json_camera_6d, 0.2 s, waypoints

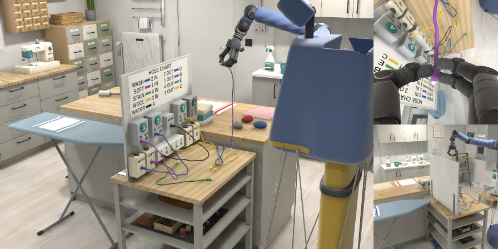R 224 -355 2785, -44 90 3, 49 27 -83, 4, tips 0 -15 159, 15 10 160, -15 14 160. Base. Camera 1134, -2 -95 -32
{"arm": {"position": [0.224, -0.355, 2.785], "rotation": [0.754, 0.353, 0.554, 0.487, 0.266, -0.832], "gripper": 0.004, "thumb": [0.000, -0.015, 0.159], "index": [0.015, 0.010, 0.160], "middle": [-0.015, 0.014, 0.160]}, "base": [0.000, 0.000, 0.000]}

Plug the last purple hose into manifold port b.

{"arm": {"position": [0.224, -0.355, 2.785], "rotation": [0.754, 0.352, 0.554, 0.487, 0.266, -0.832], "gripper": 0.000, "thumb": [0.000, -0.006, 0.154], "index": [0.015, 0.003, 0.156], "middle": [-0.015, 0.005, 0.157]}, "base": [0.000, 0.000, 0.000]}
